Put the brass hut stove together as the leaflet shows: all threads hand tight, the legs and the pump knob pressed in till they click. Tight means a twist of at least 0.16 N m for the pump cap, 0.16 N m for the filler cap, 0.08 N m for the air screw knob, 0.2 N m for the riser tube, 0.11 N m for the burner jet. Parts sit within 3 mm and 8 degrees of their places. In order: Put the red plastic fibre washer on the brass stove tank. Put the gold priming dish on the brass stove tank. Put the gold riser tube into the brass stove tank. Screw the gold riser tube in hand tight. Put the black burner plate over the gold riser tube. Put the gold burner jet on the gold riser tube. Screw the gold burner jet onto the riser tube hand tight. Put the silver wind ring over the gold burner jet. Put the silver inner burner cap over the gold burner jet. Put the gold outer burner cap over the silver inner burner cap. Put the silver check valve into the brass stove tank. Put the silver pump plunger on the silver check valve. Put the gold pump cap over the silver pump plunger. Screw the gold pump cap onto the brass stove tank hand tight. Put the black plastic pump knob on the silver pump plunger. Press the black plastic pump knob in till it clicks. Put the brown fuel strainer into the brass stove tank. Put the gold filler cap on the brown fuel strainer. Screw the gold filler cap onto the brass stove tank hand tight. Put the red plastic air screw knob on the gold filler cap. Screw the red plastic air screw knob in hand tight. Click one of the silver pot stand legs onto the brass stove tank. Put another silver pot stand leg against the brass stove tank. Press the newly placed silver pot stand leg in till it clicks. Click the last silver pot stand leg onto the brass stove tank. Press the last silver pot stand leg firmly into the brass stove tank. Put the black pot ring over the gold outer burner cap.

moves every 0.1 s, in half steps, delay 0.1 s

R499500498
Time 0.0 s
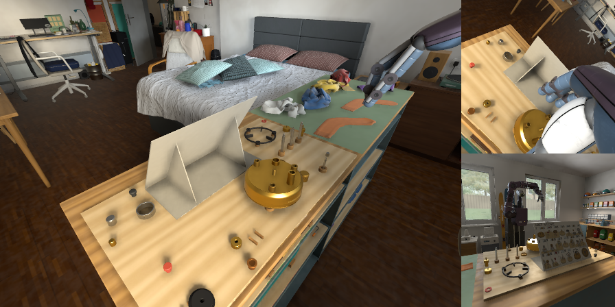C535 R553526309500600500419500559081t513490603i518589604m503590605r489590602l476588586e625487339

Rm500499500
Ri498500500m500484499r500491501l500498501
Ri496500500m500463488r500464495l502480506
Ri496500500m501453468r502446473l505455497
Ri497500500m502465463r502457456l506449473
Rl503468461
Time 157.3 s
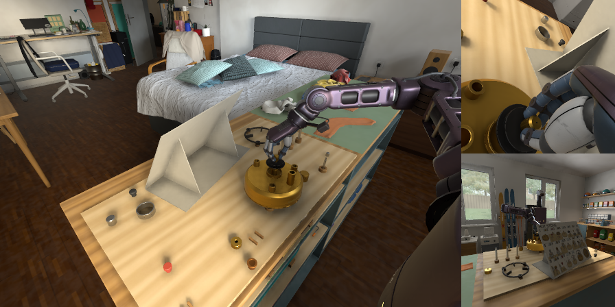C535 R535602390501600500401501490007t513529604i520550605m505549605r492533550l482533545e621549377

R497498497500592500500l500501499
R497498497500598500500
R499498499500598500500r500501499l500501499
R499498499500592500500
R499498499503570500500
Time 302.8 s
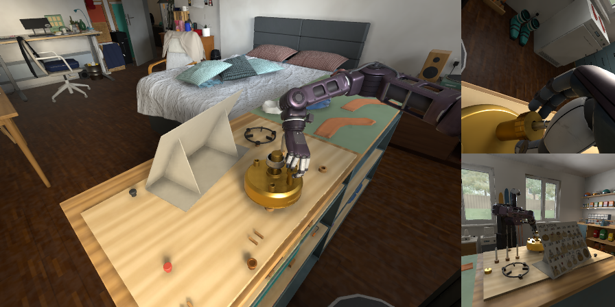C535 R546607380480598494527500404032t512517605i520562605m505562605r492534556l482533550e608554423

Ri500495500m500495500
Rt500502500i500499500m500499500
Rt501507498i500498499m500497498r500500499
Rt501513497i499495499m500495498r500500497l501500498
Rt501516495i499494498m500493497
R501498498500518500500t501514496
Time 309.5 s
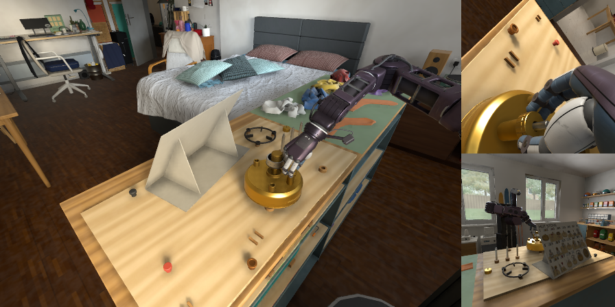C535 R546607380489598517418501443022t512522604i520557605m505558605r492534549l482533544e620549427

R496500499501582502500
R496500499501568502500
R498500499500536500500r500501499l500501499
R499500498500512500500
hold
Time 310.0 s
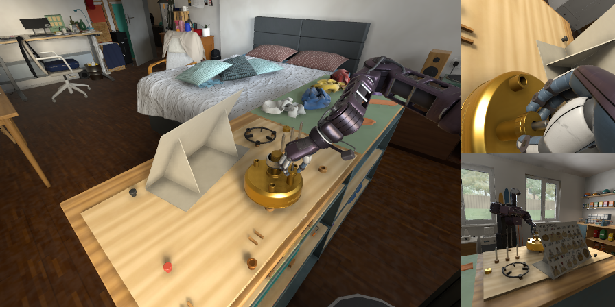C535 R545607380499598521400500493022t513522604i521557605m505557605r492535548l482535543e612550424

hold
Rt500508498i499497499m500495498
Rt500501500i500499500m500499500
Rt500498500i500502500m500502500
Rt500497500i500504500m500504500
Rt500497500i500504500m500504500
hold
Rr500499502l500498502
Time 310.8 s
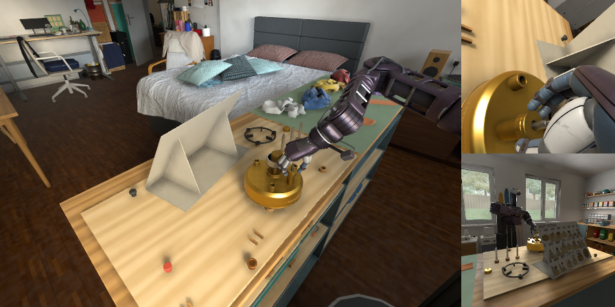C535 R545607380499598521400500493030t513518605i521560605m506561605r492535547l482535542e611550424

Rt500499500r500499505l501498503
R501500498500488500500r500499505l500499503
R501500498500466500500i499501500l500500502
R504498499500444500500r500500502l500499504
R504498501500426500500r500500502e545492515
R504500501499416498500l501500503
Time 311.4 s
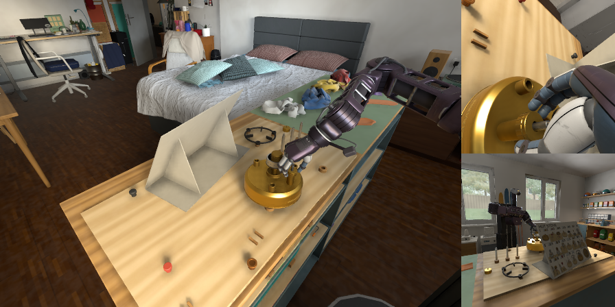C535 R545607380494598520404500471033t513517605i520562605m506562605r492534553l482533547e616551426

R502498499500416500500r500500502
R500498500498420501500
R501498502498418501500e493502498
R500498500500412500500
R500498500501404502500
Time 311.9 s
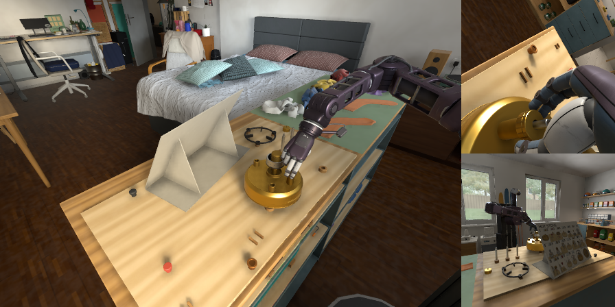C535 R546607380483598510450501413033t513517605i520562605m506562605r492534555l482533550e620550427

R499500498500406500500
R500500500500412500500
R501500498500438500500e456502481
R501500498500470500500
hold
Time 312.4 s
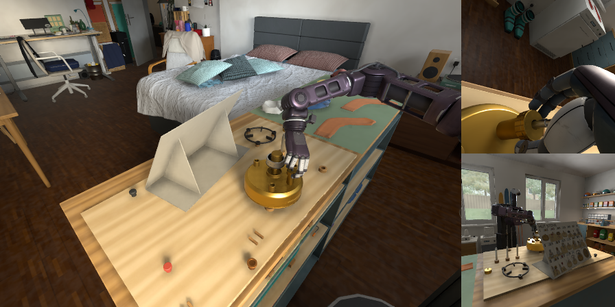C535 R545607380480598495524500403033t513517605i520562605m506562605r492534555l482533550e608554423

hold
hold
hold
Rt500505500i500496500m500494500
hold
Rt500505500i500496500m500494500
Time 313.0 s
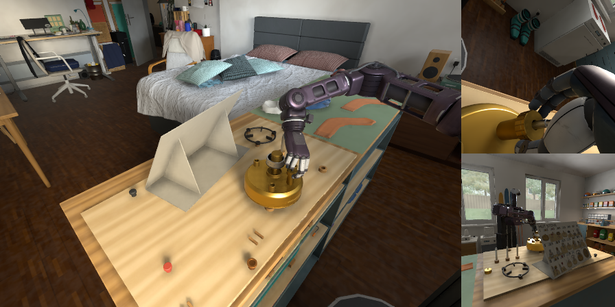C535 R545607380480598494527500404031t513517605i520561605m506561606r492534555l482533550e607553422

R501498498t500500499i500496500m500499499
Rt500502499i500499500m500498499
Rt501508498i500498499m500495498r500500499
Rt501514497i499495499m499493498r500500497l500500498
Rt501516496i499494498m499492497
R501498498500504500500
R501500496500526500500i499493498m500492497r500500498l500500498
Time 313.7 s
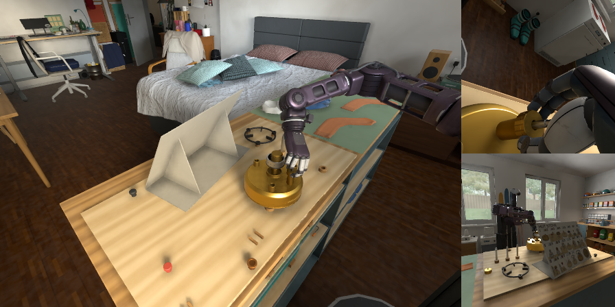C535 R545607380480598494527500404023t512522604i520558605m505557605r492534553l482533548e607553422

R503500495500552500500t502514497r500500498
R503498495500578500500r500500498l501500498
R501500496500596500500e555482519
R500500494501594502500t503514496r500500498l500501498
R500498494501584502500
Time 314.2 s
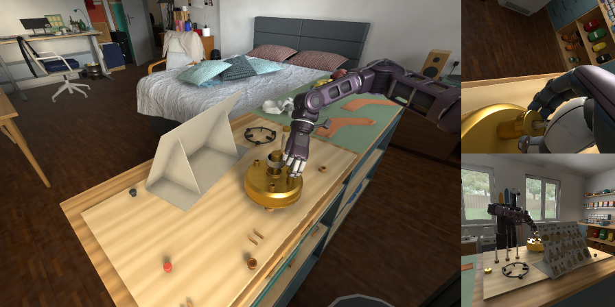C535 R546607380481598506474501403023t512522604i519558605m505557605r492534550l483533546e617551426

R501500496500578500500
R500500494500578500500r500501498l500501498e505506503
R500500494500582500500
R499500496499584502500
R497500497501582502500
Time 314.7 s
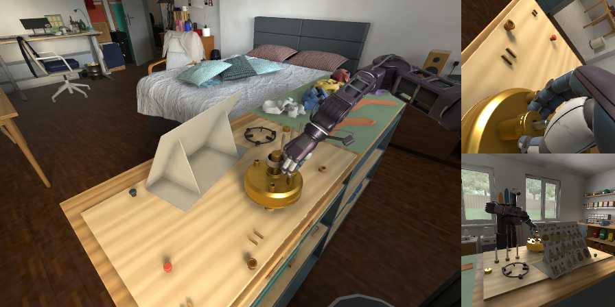C535 R546607380490598518415501447023t512522604i519558605m505557605r492535548l482535543e619549427

R497498497501572502500r499501500
R499498496501542502500
R499498496502516499500
hold
hold
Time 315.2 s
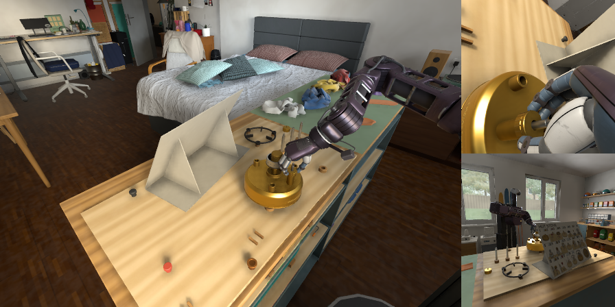C535 R545607380498598520400500493023t512521604i519558605m505556605r491536547l482535543e612550424

hold
Rt502513497i500495499m500494498
R501500498t501506499i500498500m500497500
Rt500499500i500501500m500501500
Rt500497500i500502500m500502500
Rt500497500i500503500m500503500
hold
Rt500498500i499500500m500503500
Ri500501500r500499504l500499501
Rt501499500r500499503l500498504
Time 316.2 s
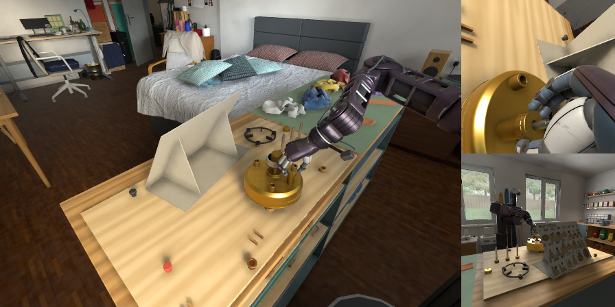C535 R545607380499598521400500493030t512518604i520561605m505560606r491536547l482535543e611550424

R501498498500484500500r500498504l500499503e514496505
R501498498500460500500r500499504l501499505
R504498499500438500500r500500504
R504500501500424500500l500500503e543494513
R504500499500416500500r500500502
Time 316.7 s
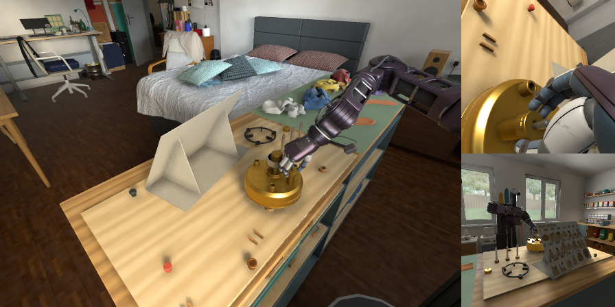C535 R546607380493598520408501461032t513517604i520562605m505562605r491534554l482533549e616550426

R502498499500416500500l500500501
R500498500498420501500
R499498502498418501500e492526502
R501500502500412500500
R502500499500404500500
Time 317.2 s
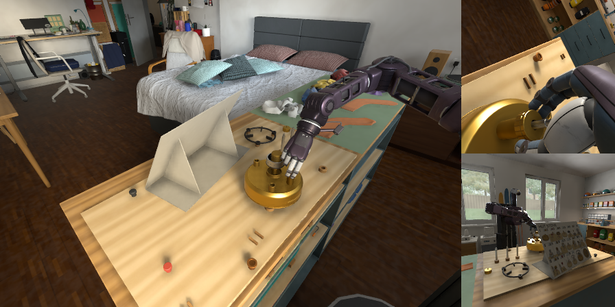C535 R546607380482598509460501409032t513517604i520562605m505562605r491534556l482533550e620551427

R501500498500404500500
R499500498500414500500
R499500498500442500500
R501500498500476500500
hold
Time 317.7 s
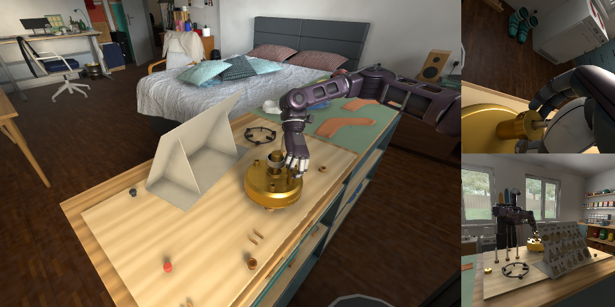C535 R545607380480598494525500403032t513517604i520562605m505562605r491534556l482533550e608556423

hold
Rt500503500i500497500m500496500
Rt500505500i500496500m500495500
Ri500496500m500495500
Rt500504500i500496500m500496500
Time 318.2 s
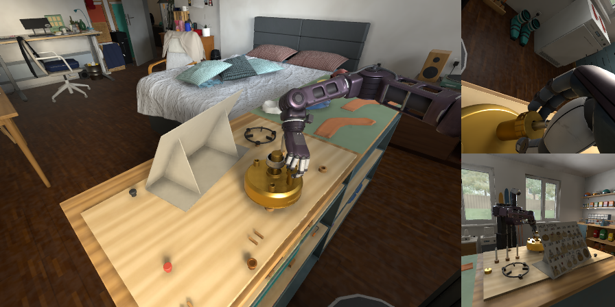C535 R546607380480598494528500404026t513520604i520559605m505558606r491534556l482533550e607556423

R501498498t500502500i500499500m500498499
Rt500508498i500498499m500496498r500500499l500500499
Rt501513496i499495498m500494497r500500497l501500498
Rt501515496i499494499m500493498
R501498498500502500500i499493499m500492498l501500498
R503498497500518500500r500500498l500500498e512492505
R503500497500542500500r500500498
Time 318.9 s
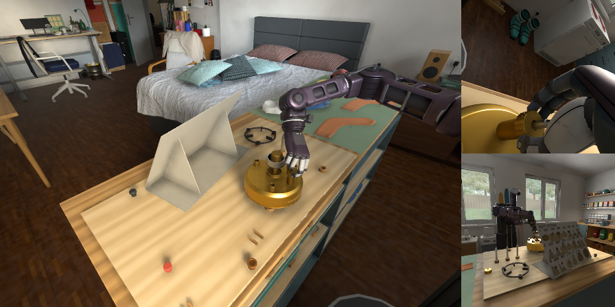C535 R546607380480598495526500403023t513521604i520557605m505557605r492534553l483533547e607556423

R503500495502572499500r500500498l500500498
R501500496502594501500
R501500496501598502500r500500498l501501498e552476515
R501500496499588502500
R499500496498582501500
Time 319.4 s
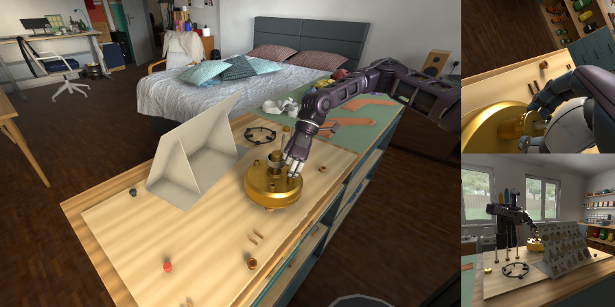C535 R546607380482598510455501410023t511522604i520557605m505557606r492533550l482534545e619552427

R499500496498582501500t503514497m499492497r500501498l500501499
R499500496500584500500
R499500496501586502500
R497500497501586502500
R497500497501574502500
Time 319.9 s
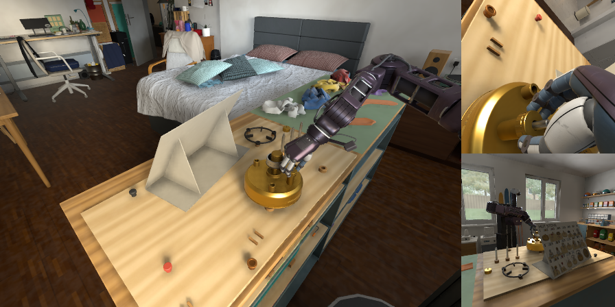C535 R546607380493598519406500466022t512522604i520557605m504557606r492534548l482535543e618549426

R498500499501546502500
R499500498
hold
R501500498502500499500
hold
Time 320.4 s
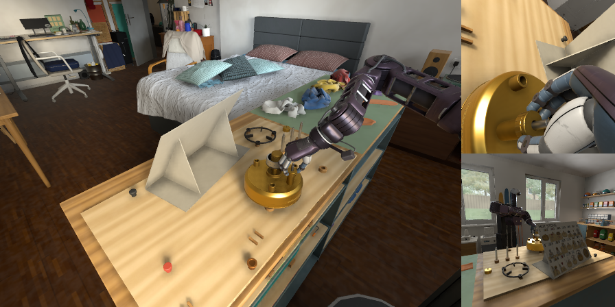C535 R545607380498598520400499493022t512522604i520557605m504557605r492534548l482535543e612549424

hold
Rt502510497i499495498m500495498r500501499
Rt501503500i500499500m500498500r500501500
Rt500499500i500501500m500501500r500499500
Rt500497500i500503500m500503500r500499500
Rt500496500i500504500m500504500
Ri500504500
Ri500502500m500502500r500500501l500500501
Rr500500503l500499503
R499498498500496500500m501501500r500499503
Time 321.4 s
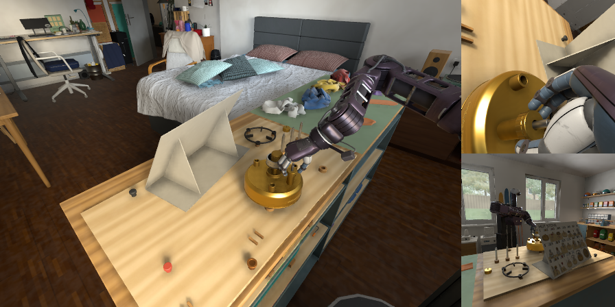C535 R546607380498598521400500493032t512517605i520562605m504562606r492534548l482535543e611549424

R501498498499474498500r500500505l501498503
R502498499499450498500l500498503
R504500501500432500500l500499502
R504500501500420500500r500500502e538490511
R504500499500416500500l500500501
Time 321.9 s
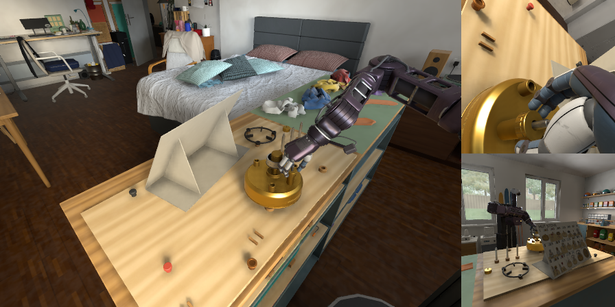C535 R546607380493598520407501462033t512517605i520562605m505562606r492534554l482532548e617550426

R500498500500420500500
R500498500498420501500
R501498502498416501500l500501501
R501500502500410500500e467520492
R500500500500406500500
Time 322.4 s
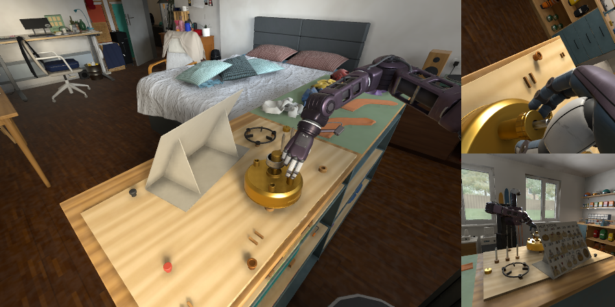C535 R546607380482598509459501409033t512517605i520562605m505562606r492534555l482532549e619551427

R499500496500410500500
R501498496498424501500e449504479
R501498498500454500500
hold
hold
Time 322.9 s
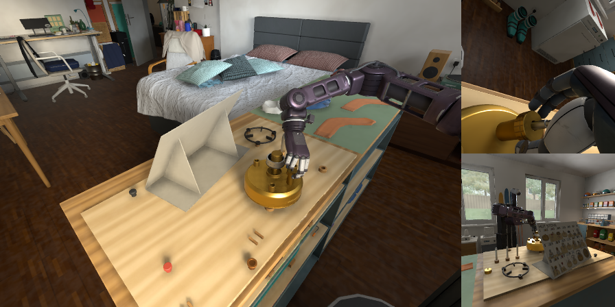C535 R546607380480598494526499404033t512517605i520562605m505562606r492534555l482533550e607553422

R502500499500500500500
R501500498
hold
Rt501506500i500495500m500494500
hold
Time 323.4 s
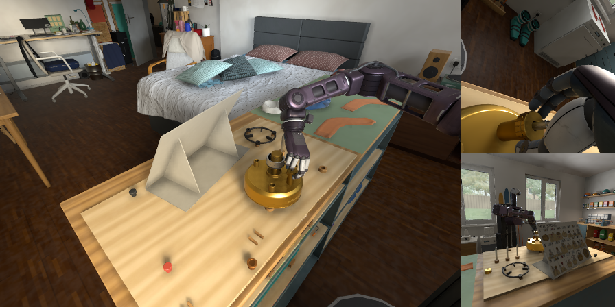C535 R546607380481598494528499404033t512517605i520562605m505562606r492534555l482533550e607553422

Ri500495500m500494500
Rt500502499i499500500m500498499
Rt501508498i499498499m500496498l500500499
Rt501514496i499495498m500494497r500500498l501500498
R501498498501506502500t501516496i500493498m500492497
R501498498501526502500i500494499r500500497l501500498
R501498496500552500500l500500498
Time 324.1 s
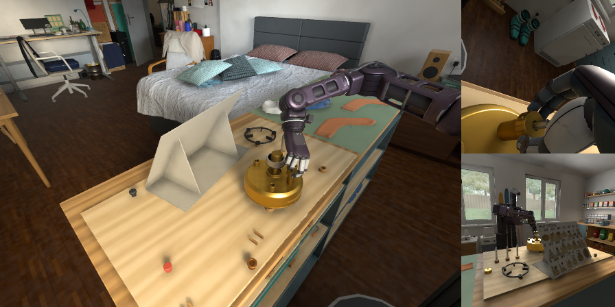C535 R546607380480598494526500403023t513521604i520557605m506557605r492534554l482533548e608553423

R501498496502578499500r500500498l500500498
R501498496502596499500r500500498l500500498e557476518
R500498494499594502500
R499500496499580502500r500500498l500501498
R499500496498576501500e513494503
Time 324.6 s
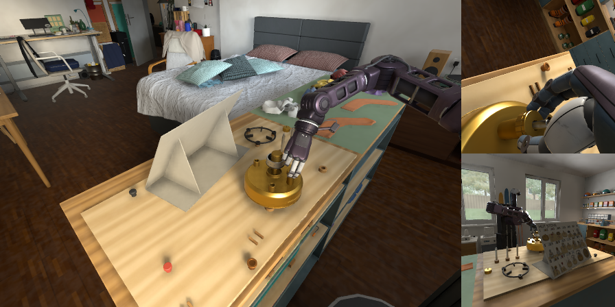C535 R546607380481598510458501409023t512522604i520557605m506558605r492533550l482533546e619549426

R498500494499578498500e503514503
R499500496500582500500r499501498l500501499
R497498497501584502500
R497498497501584502500
R498498499501574502500
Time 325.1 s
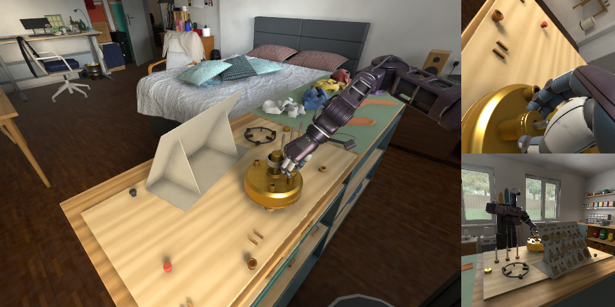C535 R546607380492598519409501460023t512522604i520557605m506558605r492534548l482535544e618550426

R498498499501546502500
R499498498500516500500t503514496m499491497r500501499l500500499
hold
R499498498500500500500
hold
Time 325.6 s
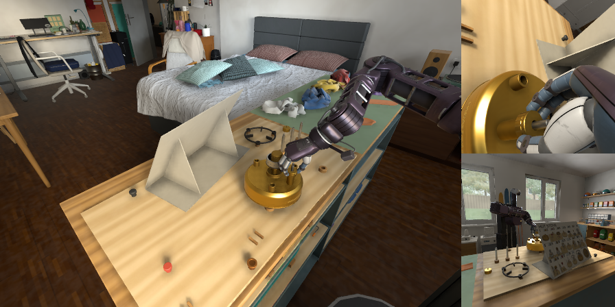C535 R546607380499598521400500493023t513522604i520557605m506558605r491535547l482535543e611550424

Rt500510498i499496499m500494498r500501500
Rt500503500i500499500m500498500r500501500
R499500498t500499500i500501500m500501500r500499500
Rt500497500i500504500m500504500r500499500
Rt500497500i500504500m500504500
hold
Rr500500501l500500501
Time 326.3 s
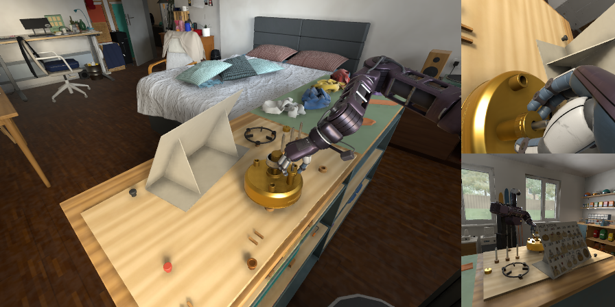C535 R545607380498598521400500493030t513518605i520560605m506561606r492535547l482535542e611550424

Rr500499503l500499503
R501498498500494500500r500501504l501498505
R503498497500474500500r500499505l500499503
R504500499500452500500t499500500
R504500501500430500500r500500502l500500501
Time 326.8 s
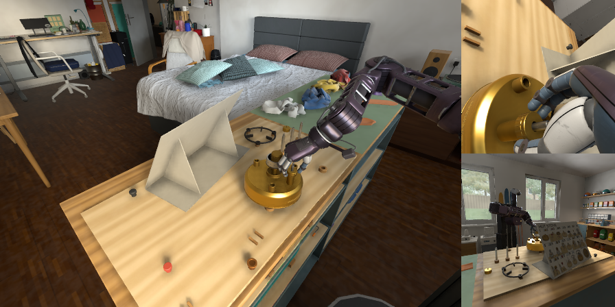C535 R545607379496598520402500481032t513517605i520561605m506562606r492534552l482533547e613550425

R504500501499416498500r500500502e538490511
R502498499500414500500l501500501
R500498500501418502500r500500502l500500501
R500498500500420500500l500500501
R501498502500416500500l500500501
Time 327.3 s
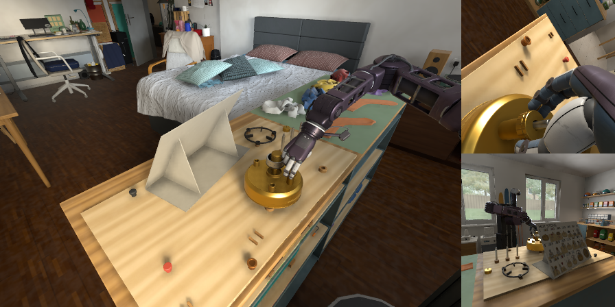C535 R546607380484598513440501420032t512517605i520561605m506562606r492534555l482533548e621549427

R500500500500406500500l500500501e464518491
R500500500498404501500
R499498498498410501500
R501498498500428500500l501500501e449506479
R501500498500460500500
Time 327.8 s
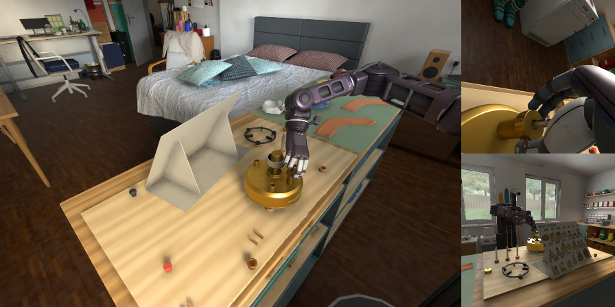C535 R545607380479598496517500401032t512517605i520561605m506562606r492534555l482533549e611554424

hold
R503500497502498499500
hold
R501498498t500506500i500495500m500494500
hold
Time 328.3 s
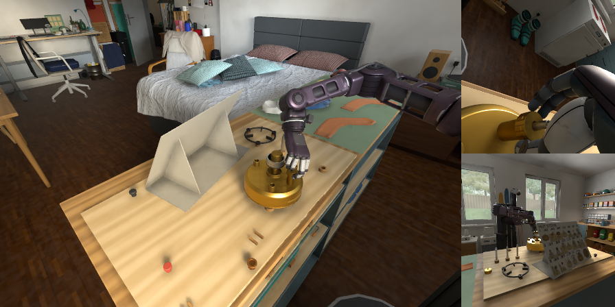C535 R546607380480598494528500404032t512517605i520561605m506562606r492534555l482533550e607554422

Rt500506500i500495500m500494500
Rt500504499i499499500m500499499
Rt501510497i499497499m499496498r500500499l500500499
Rt501515495i499494498m499494497r500500497l500500498
R501500498500506500500t501516495i499493498m500493497
R501498498500522500500i499492498m500492497l501500498
R501498496500542500500t502515496r500500498l501500498
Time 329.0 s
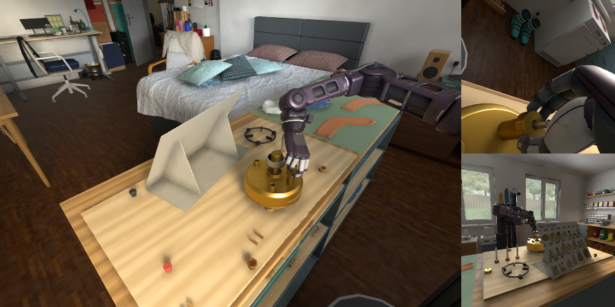C535 R546607380480598495526500403023t512522604i520557605m505557605r492534553l482533548e608554423

R503498495500564500500r500500498
R501500496501578502500r500500498l500500498e550484518
R501500496501582502500
R501498496500580500500r500500498l500500498
R499498496498570501500
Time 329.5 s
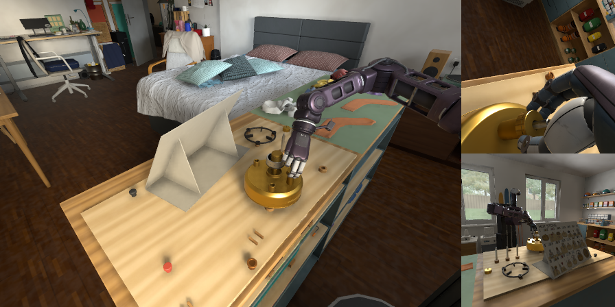C535 R546607380480598507469501405023t512522604i520557605m505557605r492534550l482533546e618551426

R499498496498552501500
R499498496500528500500r500501498l500501499
hold
hold
Rt502513497i499494499m500494498
